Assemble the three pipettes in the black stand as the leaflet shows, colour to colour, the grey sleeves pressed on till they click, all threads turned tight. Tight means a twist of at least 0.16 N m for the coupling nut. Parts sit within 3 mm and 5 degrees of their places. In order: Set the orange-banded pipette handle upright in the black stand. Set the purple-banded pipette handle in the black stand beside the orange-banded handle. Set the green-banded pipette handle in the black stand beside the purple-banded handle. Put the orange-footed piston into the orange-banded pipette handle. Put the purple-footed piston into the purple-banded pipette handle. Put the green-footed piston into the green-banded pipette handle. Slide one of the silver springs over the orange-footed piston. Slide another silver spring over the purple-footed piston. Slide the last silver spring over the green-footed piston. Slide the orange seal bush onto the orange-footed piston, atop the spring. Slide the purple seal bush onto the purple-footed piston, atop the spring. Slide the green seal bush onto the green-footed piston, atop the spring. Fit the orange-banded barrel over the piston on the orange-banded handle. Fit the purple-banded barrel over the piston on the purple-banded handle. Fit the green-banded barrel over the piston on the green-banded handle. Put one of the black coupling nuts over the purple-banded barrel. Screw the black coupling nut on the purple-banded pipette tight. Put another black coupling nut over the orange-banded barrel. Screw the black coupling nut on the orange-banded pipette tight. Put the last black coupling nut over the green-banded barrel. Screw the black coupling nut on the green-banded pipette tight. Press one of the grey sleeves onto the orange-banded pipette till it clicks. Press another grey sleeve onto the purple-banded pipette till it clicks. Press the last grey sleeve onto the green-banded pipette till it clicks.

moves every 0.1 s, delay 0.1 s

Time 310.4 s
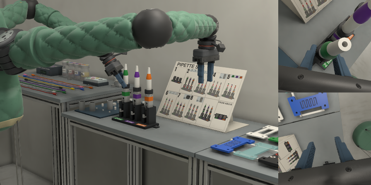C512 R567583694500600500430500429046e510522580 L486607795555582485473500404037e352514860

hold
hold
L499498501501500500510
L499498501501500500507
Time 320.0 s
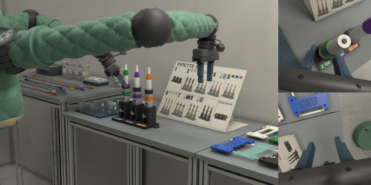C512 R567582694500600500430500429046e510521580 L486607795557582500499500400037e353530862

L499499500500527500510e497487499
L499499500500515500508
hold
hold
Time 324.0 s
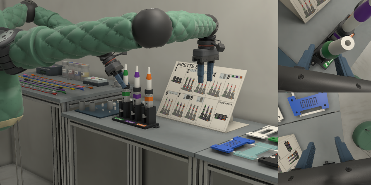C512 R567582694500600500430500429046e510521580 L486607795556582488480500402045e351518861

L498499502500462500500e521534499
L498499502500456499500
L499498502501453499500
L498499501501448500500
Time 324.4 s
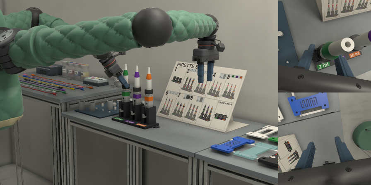C512 R567582694500600500430500429046e510521580 L486607796554582520536500407045e358528860

L498499501500447500500e556505473
L497499500500454500500
L496498500501464500487
L496498501501479500500
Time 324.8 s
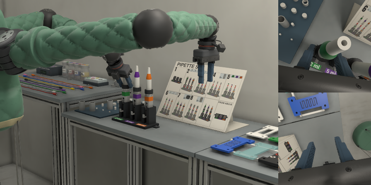C512 R567583694500600500430500429046e510521580 L486607796525582552590500456045e380530850

L497498501500491500500
hold
hold
L499499500500506500494
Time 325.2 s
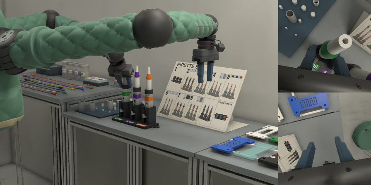C512 R567582694500600500430500429046e510521580 L485607797521582553593499464037e382530849

L499499499500516500500
L500499500500530500500
L500499500500544501500e466497518
L499499499500551501500
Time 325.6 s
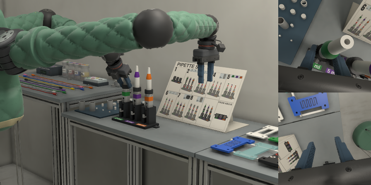C512 R567582694500600500430500429046e510521580 L486607796536582545578500437036e377529852

L498499499500552500500
L499499499500551500500
L499499498501547500500e471494510
L499499498501542500500e485474501
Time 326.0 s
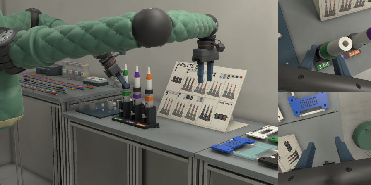C512 R567582694500600500430500429046e510521580 L486607795557582505508500400036e354527862

L499499499501536500500e494472497
L499499500500527500500
L499498500500517499500
L498498501
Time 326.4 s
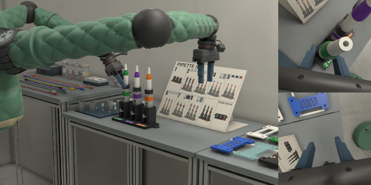C512 R567583694500600500430500429046e510521580 L486607795554582481468500405036e350520862

hold
hold
hold
L499499500501500500510
L499499501501500500508
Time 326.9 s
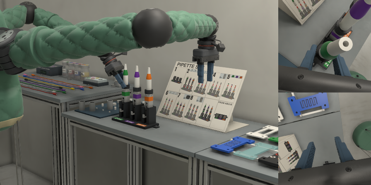C512 R567582694500600500430500429046e510521580 L486607795554582480467499406036e350520862

hold
hold
L498498500500497500500e508499497
L498498500500488500500
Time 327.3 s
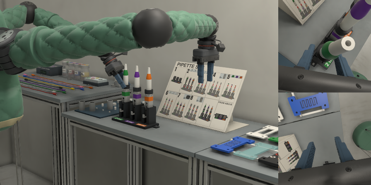C512 R567582694500600500430500429046e510521580 L486607795554582481467500406044e350520862

L498499500500478500500e513507497
L499499500501469500500e515532501
L499499501501463500500e520537500
L498500502500457499500
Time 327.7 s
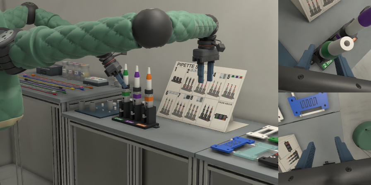C512 R567582694500600501430500429046e510521580 L486607795557582497495500400044e353523862

L499499502500452499500
L498498501500448499500
L498498500500446500500e558505473
L497498500501451500500
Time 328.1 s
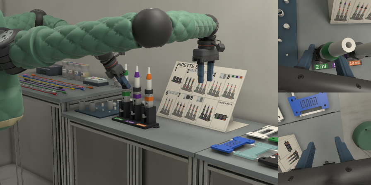C512 R567582694500600500430500429046e510521580 L486607796544582537565499424044e372530855

L497498501501462500500
L496499501500475500487
L497498501500488500500
L497499500
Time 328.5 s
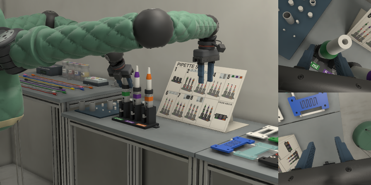C512 R567583694500600500430500429046e510521580 L485607796522582553593499463044e382532850

hold
hold
hold
L499499500500505501494
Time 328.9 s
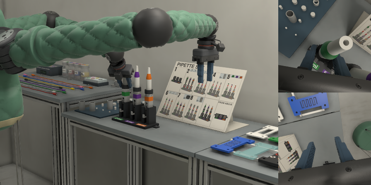C512 R567582694500600500430500429046e510521580 L485607796521582554593499464037e382532850

L499499500500514501500
L499499500499527500500
L499499499499541500500e466497518
L499499499500550500500
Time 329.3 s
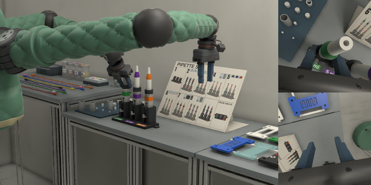C512 R567583694500600500430500429046e510521580 L486607796535582546580500440037e373530855

L499499499500553500500
L499499499500551501500
L499499498501546500500e470495511
L499499498501543500500e482477503
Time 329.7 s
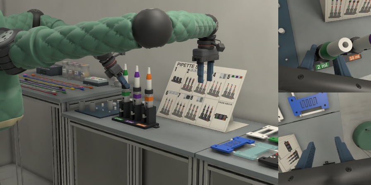C512 R567582694500600500430500429046e510521580 L486607796555582515527500404037e358530861

L499499499500537500500e492472498
L499499500500530500510
L498499500500519499508
L498499501500508499500
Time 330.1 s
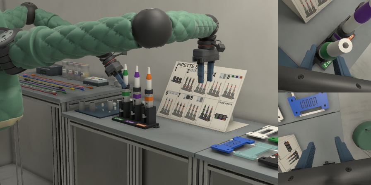C512 R567582694500600500430500429046e510521580 L486607795555582485474500403037e351521862

hold
hold
L499498499500493500500
L499498500500483500500
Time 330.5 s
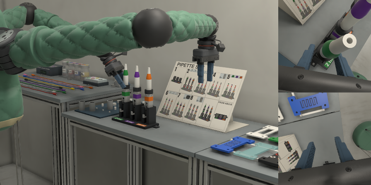C512 R567582694500600500430500429046e510521580 L486607795555582482468500405045e350521862

L499499500500473500500e513516499
L498499501500465500500e517535500
L498499502500460500500
L499499503500454500500
